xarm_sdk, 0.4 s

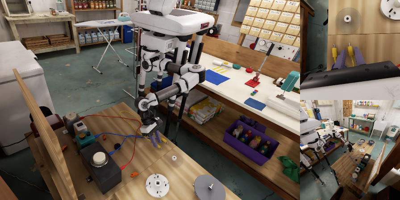R 613 356 28, -1 51 -86, 100 4 1, 28. Base. Camera 1139 639 710, -68 -46 -58, -61 79 9
arm.set_servo_cartesian([612.9, 355.7, 28.5, 179.6, -30.4, 92.4])
arm.set_gripper_position(215)
base.move(0.0, 0.0, 0.0)

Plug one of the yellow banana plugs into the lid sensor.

arm.set_servo_cartesian([612.8, 357.0, 18.1, 179.6, -30.4, 92.6])
